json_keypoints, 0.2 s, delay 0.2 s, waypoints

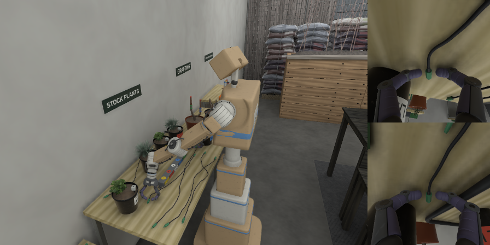R 369 -260 4, 19 -32 -93, 91 40 5, 25, tips 0 -21 130, 0 21 131. L 437 417 3, -1 41 -91, -95 -29 -12, 25, tips 0 21 130, 0 -20 130. Base. Camera -199 1212 983, 38 -83 -42, -92 -39 -5
{"right": {"points": [345.5, -221.4, 115.2, 348.1, -268.8, 2.7, 389.5, -250.5, 5.0], "thumb": [0.0, -21.4, 129.8], "index": [0.0, 20.6, 130.7]}, "left": {"points": [438.3, 367.7, 112.2, 415.7, 410.7, 0.2, 458.7, 423.7, 5.6], "thumb": [0.0, 21.4, 130.2], "index": [0.0, -20.4, 130.3]}, "base": [0.0, 0.0, 0.000]}

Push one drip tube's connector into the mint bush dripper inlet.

{"right": {"points": [345.7, -221.0, 111.9, 348.5, -268.3, -0.6, 389.4, -250.1, 1.7], "thumb": [0.0, -21.4, 129.9], "index": [0.0, 20.8, 130.4]}, "left": {"points": [438.1, 367.8, 110.9, 415.9, 410.3, -1.4, 459.0, 423.6, 4.3], "thumb": [0.0, 21.3, 130.9], "index": [0.0, -20.1, 130.8]}, "base": [0.3, -0.1, -0.001]}
